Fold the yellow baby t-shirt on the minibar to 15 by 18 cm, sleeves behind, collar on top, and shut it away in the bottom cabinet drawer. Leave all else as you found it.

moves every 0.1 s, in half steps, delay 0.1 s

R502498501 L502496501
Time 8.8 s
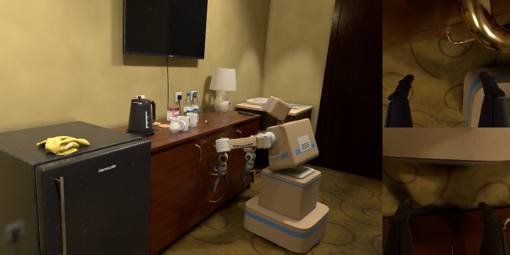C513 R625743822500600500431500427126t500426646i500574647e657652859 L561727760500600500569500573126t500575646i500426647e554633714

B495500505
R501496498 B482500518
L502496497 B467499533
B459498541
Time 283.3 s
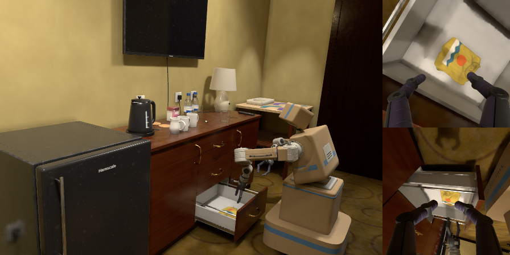C513 R650719824449582474570522432033t500475646i500525647e735662864 L591741749481598510496489599083t500550646i500451647e583644700

L488520516503468487500
L489522514503468487500
L489522514503466487500
L488522516503466487500
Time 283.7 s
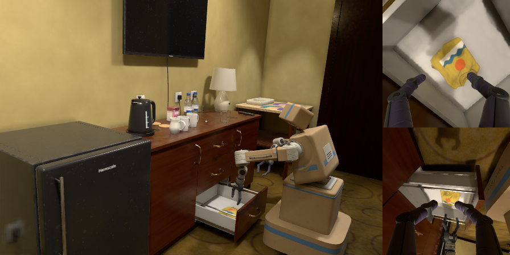C513 R650719824449582474570522432033t500475646i500525647e735662864 L588746752488599508471489595083t500550646i500451647e585648702

L486524514503466487500
L486524514503468487500
L486526514503468487500
L486528514503466487500
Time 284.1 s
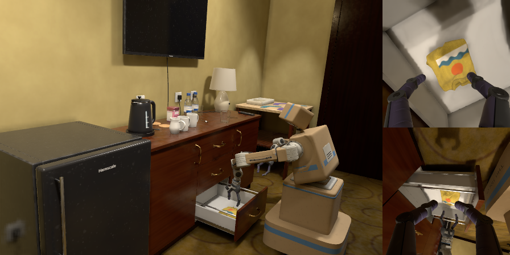C513 R650719824449582474570522432033t500475646i500525647e735662864 L585752756497600507448492585083t500550646i500451647e586652704

L489530514503466487500
L488532511504468488500
L491536508504468488500
L493540505502474491500
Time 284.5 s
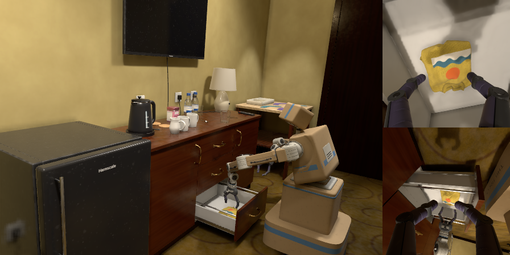C513 R650719824449582474570522432033t500475646i500525647e735662864 L582759758505599510427497569083t500550646i500451647e590658708

L494544501502482494500
L496550499501488496500
L497548498501494498500
L500538497
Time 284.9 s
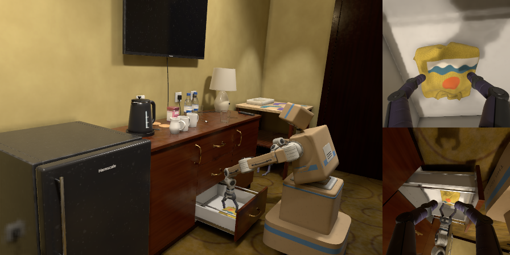C513 R650719824449582474570522432033t500475646i500525647e735662864 L581770759509599511419501559083t500550646i500451647e595665713

L501524496
hold
L500500497
hold
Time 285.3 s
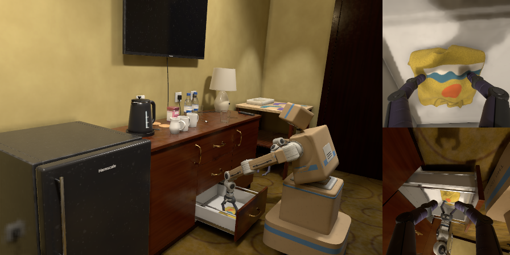C513 R650719824449582474570522432033t500475646i500525647e735662864 L581775759508599511419500559083t500550646i500451647e600669717

hold
hold
L501496496
L498496493
L497496490
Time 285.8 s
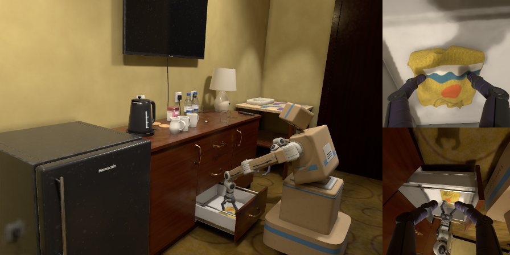C513 R650719824449582474570522432033t500475646i500525647e735662864 L581775758508599511419500559083t500550646i500451647e600669717

L497496490
L499496492500498500500
L499496492
L497496490
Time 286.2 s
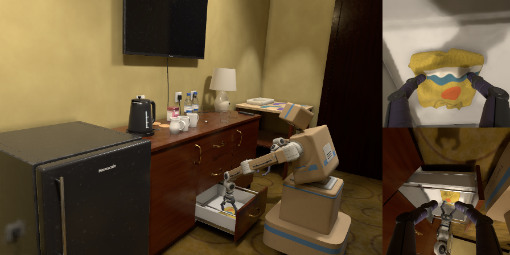C513 R650719824449582474570522432033t500475646i500525647e735662864 L580775757508599511419500558083t500550646i500451647e600669716

L497498490
L497498490
L499496492
hold
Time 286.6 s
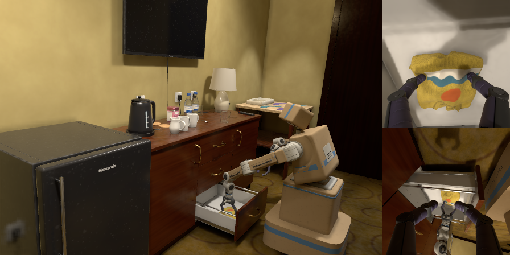C513 R650719824449582474570522432033t500475646i500525647e735662864 L579775755508599511419500558083t500550646i500451647e599669715

hold
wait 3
L503498500
hold
hold
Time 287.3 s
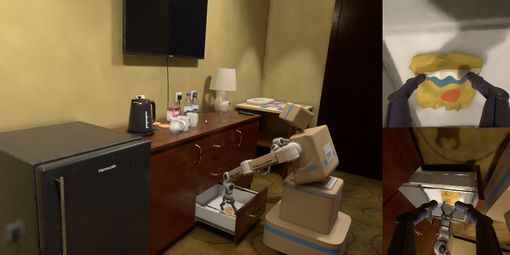C513 R650719824449582474570522432033t500475646i500525647e735662864 L579775756508599511419500558083t500550646i500451647e599669715

hold
L499496494
L497496490
L497496490
L497496490
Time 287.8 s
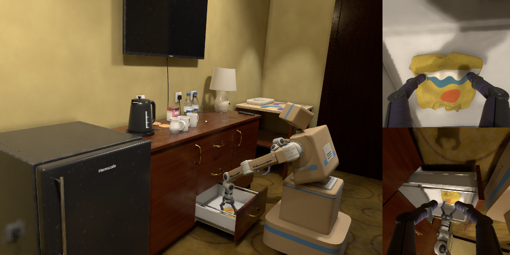C513 R650719824449582474570522432033t500475646i500525647e735662864 L578775755508599511419500558083t500550646i500451647e599669715

L497496490
L497496490
L497496490
L496496489
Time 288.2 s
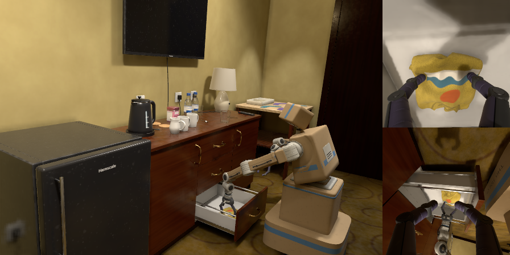C513 R650719824449582474570522432033t500475646i500525647e735662864 L577775753508599511419500558083t500550646i500451647e598669714

L497496490
L497496490
hold
hold
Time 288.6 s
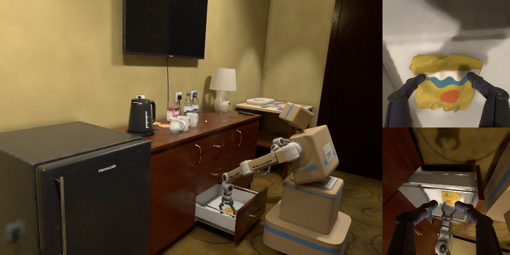C513 R650719824449582474570522432033t500475646i500525647e735662864 L576776752508599511419500558083t500550646i500451647e598669713

hold
hold
L504494501
L506494505
L511496509
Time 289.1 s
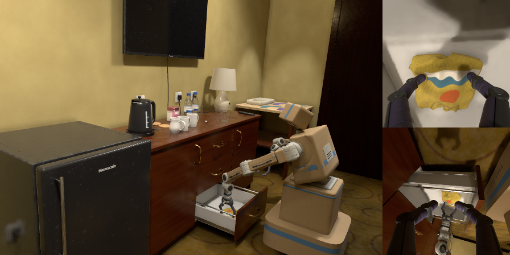C513 R650719824449582474570522432033t500475646i500525647e735662864 L576775752508599511419500558083t500550646i500451647e598669713

L513496510
L513496513
L513494513
L513496513
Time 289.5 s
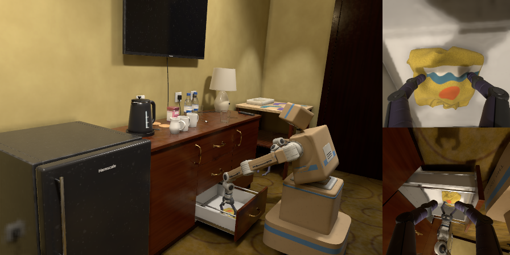C513 R650719824449582474570522432033t500475646i500525647e735662864 L578775755508599511419500558083t500550646i500451647e599669715

L513496513
L513496513
L513494513
L513494513
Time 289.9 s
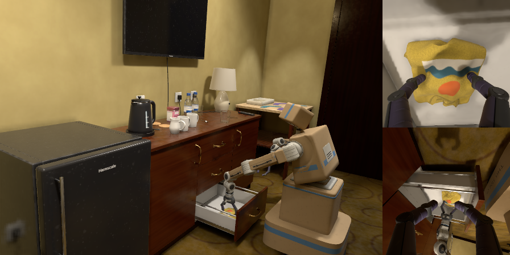C513 R650719824449582474570522432033t500475646i500525647e735662864 L580775758508599511419500559083t500550646i500451647e601669717

L513494513500500500500
L513496513
L513496513
L511494509
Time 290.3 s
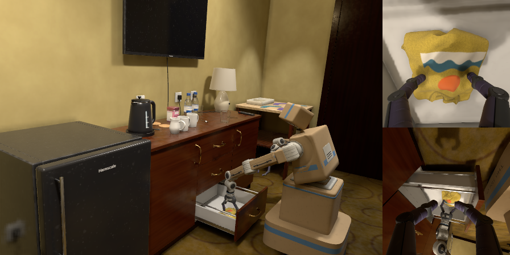C513 R650719824449582474570522432033t500475646i500525647e735662864 L582775761508599511419500558083t500550646i500451647e603669720

L509494505
L504496501
hold
hold
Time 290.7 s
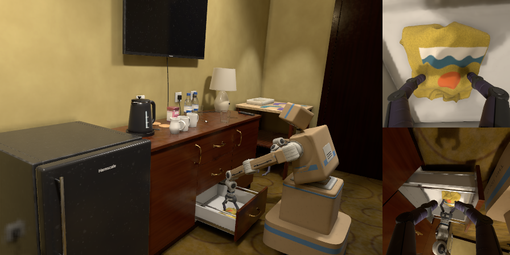C513 R650719824449582474570522432033t500475646i500525647e735662864 L584775763508599511419500558083t500550646i500451647e604670722

hold
L504482495502504501500t500486500i500512500
L502468494502510504500
L499458492502516507500i500512500
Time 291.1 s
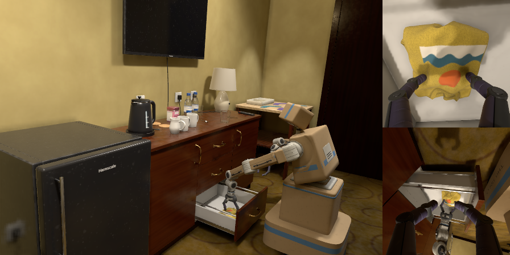C513 R650719824449582474570522432033t500475646i500525647e735662864 L584773763507599511420499560071t500543646i500456647e602669720

L499456489504522508500t500489500i500512500
L500462487505526509500t500499500i500501500
L499472489505530509500t500488497i500518496
L499480489505532509500t500496500i500505500
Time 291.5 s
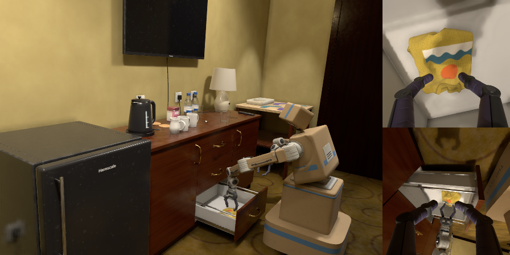C513 R650719824449582474570522432033t500475646i500525647e735662864 L583766761503599513432492573050t500533646i500466647e593663710

L497482488506532512500i500504500e482480478
L497484485506532512500t500492499i500512498
L495486483506532512500t500501501i500499501
L495488483506532512500
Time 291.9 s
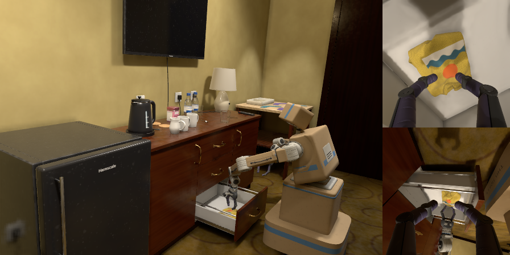C513 R650719824449582474570522432033t500475646i500525647e735662864 L582763758498598517452484586029t500524645i500478645e589659704

L496488486506532512500t500505501
L496490486507532511500
L494492485507532511500i500499500
L494492485507532513500
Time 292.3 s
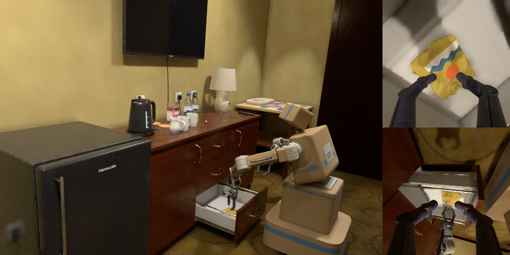C513 R650719824449582474570522432033t500475646i500525647e735662864 L581761755494597522476477594039t500528646i500472647e586657698

L494494485507532513500
L492496484506532512500
L493496487506530512500
L491498485507532513500
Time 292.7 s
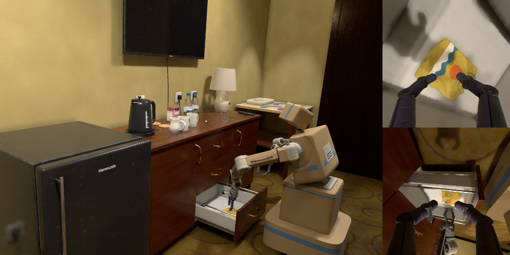C513 R650719824449582474570522432033t500475646i500525647e735662864 L579760752490595528501472596040t500529646i500472647e585655692

L491498485507532513500
L492500484506532512500
L491500483506532512500
L490502484508532512500
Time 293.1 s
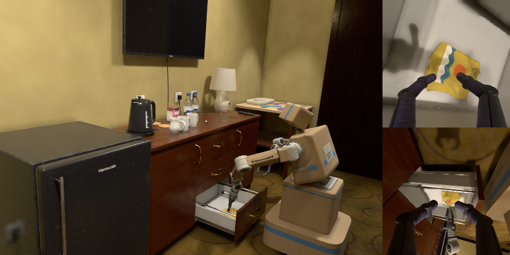C513 R650719824449582474570522432033t500475646i500525647e735662864 L577761749489593535526469591040t500529646i500472647e584654687

L490502484508532512500e504510473
L490504484506532512500e504510475
L490504484506530512500
L491504485505526509500
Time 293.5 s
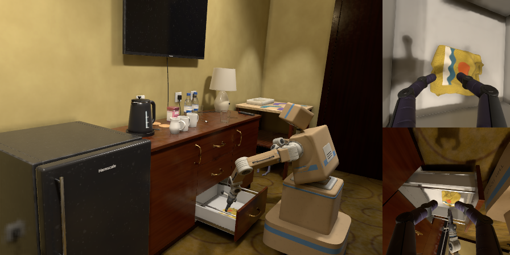C513 R650719824449582474570522432033t500475646i500525647e735662864 L575762746490590542550468581040t500529646i500472647e584654681

L493502489504518508500
hold
L500498497502502501500
hold
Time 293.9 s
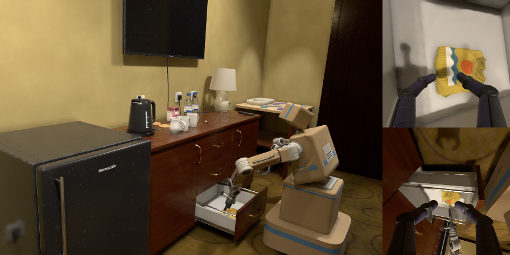C513 R650719824449582474570522432033t500475646i500525647e735662864 L574762745490589545560469574040t500529646i500472647e585655679

L500498500
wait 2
L502502501498500503500
L500508503495500503500
L499514504491500505500
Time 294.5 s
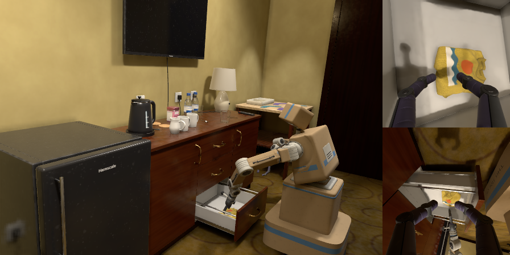C513 R650719824449582474570522432033t500475646i500525647e735662864 L574763745490589544560470574040t500529646i500472647e585655679

L498518506488500508500
L498520506488500508500
L499520504488500508500
L499518504490500510500
